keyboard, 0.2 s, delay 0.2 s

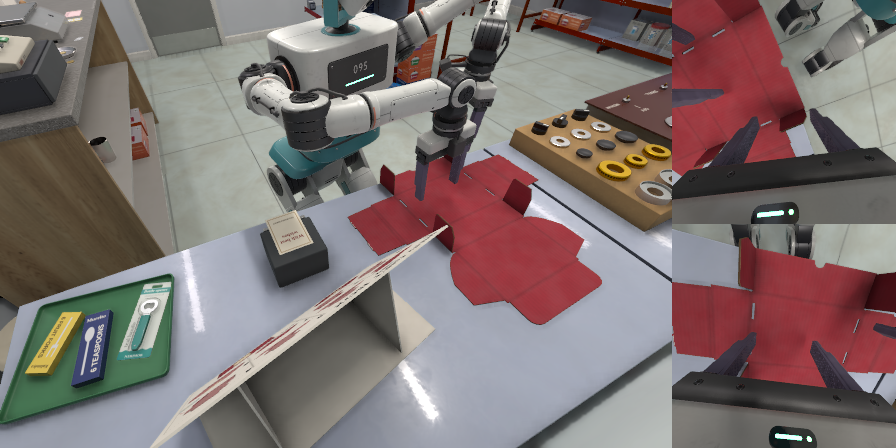R 241 539 634, 7 100 4, 87 -8 48, 100. L 323 501 798, -5 100 -3, -21 2 98, 93. Base. Camera 603, -2 73 69, 100 3 0

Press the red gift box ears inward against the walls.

R> d2 f12 s2 k1 j2 L> d7 f1 w4 i1 q7 l1
